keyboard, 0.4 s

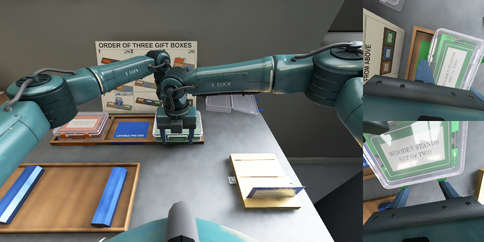R -13 405 347, 1 100 1, 100 -1 0, 74. L -14 402 490, 28 96 2, 1 1 -100, 0. Base. Head 0 43. Camera 478, 0 68 73, 100 0 0

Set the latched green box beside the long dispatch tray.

R> x1 B 37 -4 0.0
